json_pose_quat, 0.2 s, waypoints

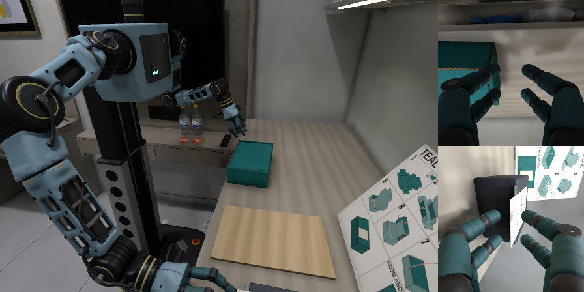R 460 -549 929, 95 1 -31, 31 0 95, 25, tips 19 -21 131, 19 21 131, -19 21 131, -19 -21 131. L 379 188 947, 42 -2 -91, 4 100 0, 26, tips 19 21 131, 19 -21 131, -19 -21 132, -19 22 132. Base. Camera 520 -791 1389, -21 86 -46, 97 23 -2
{"right": {"position": [0.460, -0.549, 0.929], "rotation": [0.414, 0.571, 0.573, 0.418], "gripper": 0.025, "thumb": [0.019, -0.021, 0.131], "index": [0.019, 0.021, 0.131], "middle": [-0.019, 0.021, 0.131], "ring": [-0.019, -0.021, 0.131]}, "left": {"position": [0.379, 0.188, 0.947], "rotation": [0.217, 0.017, 0.976, -0.004], "gripper": 0.026, "thumb": [0.019, 0.021, 0.131], "index": [0.019, -0.021, 0.131], "middle": [-0.019, -0.021, 0.132], "ring": [-0.019, 0.022, 0.132]}, "base": [0.000, 0.000, 0.000]}

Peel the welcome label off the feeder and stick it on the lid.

{"right": {"position": [0.475, -0.550, 0.927], "rotation": [0.415, 0.572, 0.572, 0.416]}, "left": {"middle": [-0.019, -0.022, 0.132]}}
